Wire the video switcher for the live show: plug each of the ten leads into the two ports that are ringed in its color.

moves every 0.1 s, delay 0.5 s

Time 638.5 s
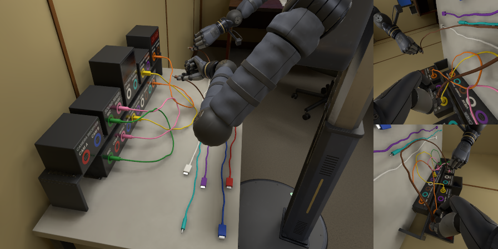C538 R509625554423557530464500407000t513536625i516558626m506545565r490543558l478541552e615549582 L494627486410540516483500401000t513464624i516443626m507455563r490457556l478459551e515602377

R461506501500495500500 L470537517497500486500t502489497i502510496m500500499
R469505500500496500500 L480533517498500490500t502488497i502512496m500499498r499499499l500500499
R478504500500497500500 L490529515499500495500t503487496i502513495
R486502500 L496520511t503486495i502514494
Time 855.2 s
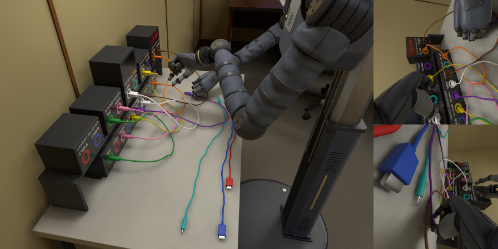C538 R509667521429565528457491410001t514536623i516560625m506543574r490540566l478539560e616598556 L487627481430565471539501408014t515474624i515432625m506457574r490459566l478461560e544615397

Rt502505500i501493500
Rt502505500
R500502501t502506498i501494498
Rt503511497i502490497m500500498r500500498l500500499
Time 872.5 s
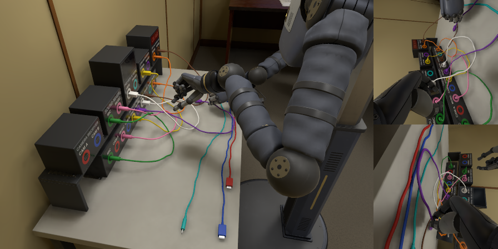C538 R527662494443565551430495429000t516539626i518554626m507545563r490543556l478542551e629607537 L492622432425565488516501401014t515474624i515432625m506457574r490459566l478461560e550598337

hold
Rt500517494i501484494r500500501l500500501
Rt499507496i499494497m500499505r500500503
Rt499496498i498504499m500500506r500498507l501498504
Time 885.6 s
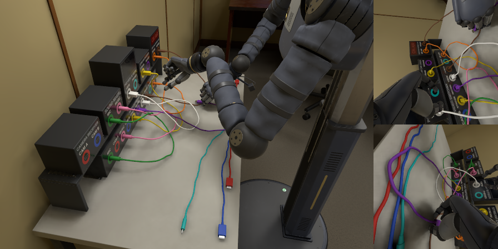C538 R523666501461585534434500425009t515530624i515564626m507543574r490540566l478539559e599593563 L482624467425565486519500402014t515474624i515432625m506457574r490459566l478461560e538612375

R501491497506494512500
R500491497507494513500i500499500
R500491497507494513500
R500493498506495510500
R500495499504497507500
hold
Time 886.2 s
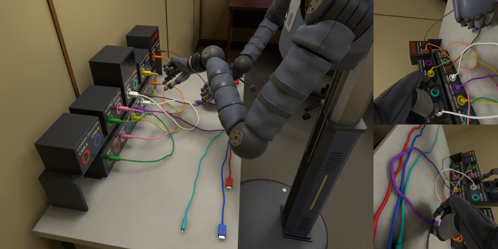C538 R522664500454581535437498423009t515530624i515564626m507543574r490540566l478539559e602593563 L482624467426565486519500402014t515474624i515432625m506457574r490459566l478461560e538612375

hold
hold
R500501500500498500500
R501501501500496500500
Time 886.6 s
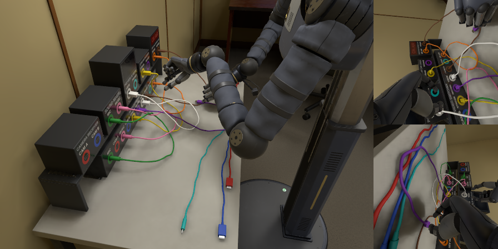C538 R522660499437568538444495417008t515530624i515563626m507543574r490540566l478539559e606594562 L482624467425565486519500402014t515474624i515432625m506457574r490459566l478461560e538612375

R502502504499492501500
R503504505499489501500
R503506506499486500500
R503506505499485500500e499488509
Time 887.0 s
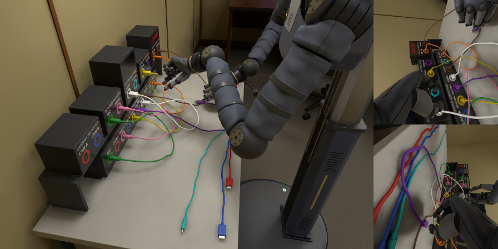C538 R522660499435565538446495416008t515530624i515563626m507543574r490540566l478539559e607594561 L482624467426565486519500402014t515474624i515432625m506457574r490459566l478461560e538612375

R501509505500489500500
R501512504500494500500
R500510501
R500507500
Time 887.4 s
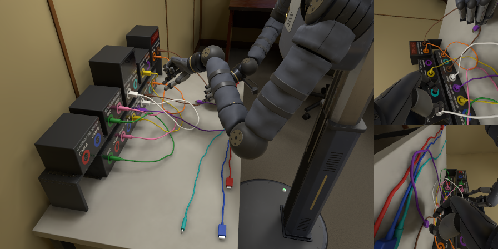C538 R522661500430565529457493410008t515530624i515563626m507543574r490540566l478539559e608591564 L482624467425565486519500402014t515474624i515432625m506457574r490459566l478461560e538612375

hold
R500501500
hold
R500500500
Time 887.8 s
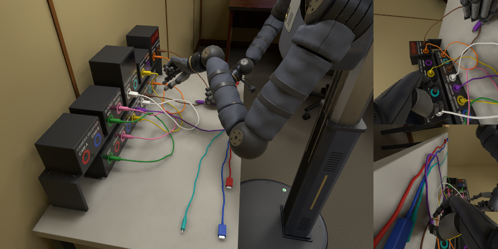C538 R523665502426565518470493405008t515530624i515563626m507543574r490540566l478539559e608589566 L482624467426565486519500402014t515474624i515432625m506457574r490459566l478461560e538612375

Rt500504500i500495500
R500500500501499500500i500494500
R500500500502499499500t500504500i501494500
Rt500504500i501494500
Rt500504500i501494500
Rt500504500i501494499
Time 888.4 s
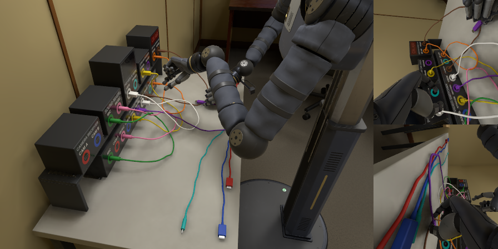C538 R523666502426565518470493405008t515530624i515563626m507543574r490540566l478539559e609590565 L482624467425565486519500402014t515474624i515432625m506457574r490459566l478461560e538612375

Rt500502499
Rt501508498i502491497m500500499r500500499l501500499
Rt501512496i502487495m500500497r500500497l501500497
hold
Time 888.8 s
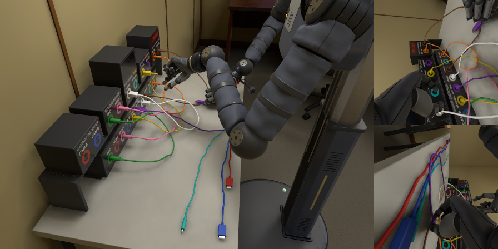C538 R523666502427565519471495404000t515535624i516556626m507543574r490540566l478539559e608589565 L482624467425565486519500402014t515474624i515432625m506457574r490459566l478461560e538612375

Rm500500497r500500497l501500497
R500498499m500500497r500500497
R500497499m500500497l500500498
R500494499m500500497r500500497l500500498
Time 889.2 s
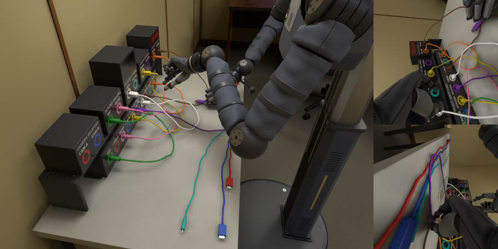C538 R523666502427565519471495404000t515536625i517554626m507543574r490540566l479539559e608589565 L482624467425565486519500402014t515474624i515432625m506457574r490459566l478461560e538612375

R499491498
R499488497m500500497r500501497l500501498
R500488496
R500490497
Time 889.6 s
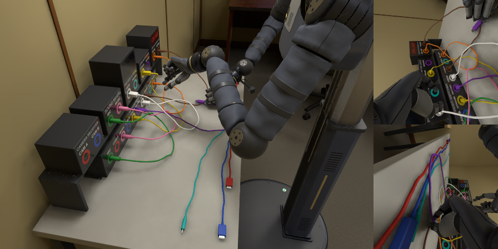C538 R523666502427566519471495404000t515537624i517553626m507543570r491540562l479539555e608589566 L482624467425565486519500402014t515474624i515432625m506457574r490459566l478461560e538612375

R500492498m500501498r499501499l500501499
R500496499
hold
Rm500501499r500501499
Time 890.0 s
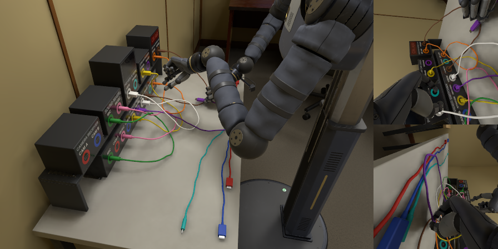C538 R523663501427565519471495404000t515537624i517553626m507544566r491540559l479540553e606587567 L482624467425565486519500402014t515474624i515432625m506457574r490459566l478461560e538612375

hold
R500499500
R499497500
R497494501
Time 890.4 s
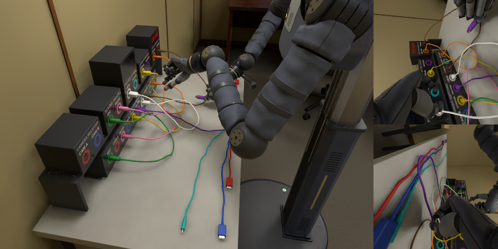C538 R523659500427566519471495404000t515537624i517553626m507544564r490541557l478541551e605586568 L482624467425565486519500402014t515474624i515432625m506457574r490459566l478461560e538612375

R494489503
R492484505500499501500
R489478506500498501500
R486474506500498500500
R483472508500498500500
